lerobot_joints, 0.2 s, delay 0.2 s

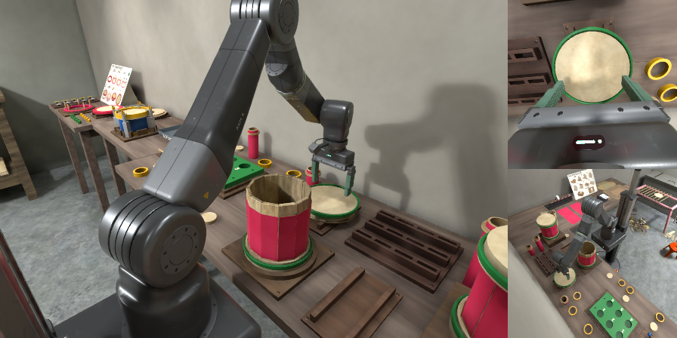R joints -13 53 71 0 56 14, 643 70 949, 0 0 -100, 1 100 0, 110. Torso joints 536. Base. Camera -60 -371 1401, 59 67 -44, 74 -67 -2
{"j1.pos": -13.3, "j2.pos": 52.7, "j3.pos": 71.4, "j4.pos": -0.2, "j5.pos": 55.7, "j6.pos": 13.9, "grip.pos": 100, "t1.pos": 535.8, "forward.pos": 0.0, "left.pos": 0.0, "turn_left.pos": 0.0}

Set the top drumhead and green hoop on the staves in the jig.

{"j1.pos": -13.1, "j2.pos": 53.0, "j3.pos": 70.9, "j4.pos": -0.2, "j5.pos": 56.1, "j6.pos": 11.1, "grip.pos": 100, "t1.pos": 535.7, "forward.pos": 0.0, "left.pos": -0.1, "turn_left.pos": 0.0}
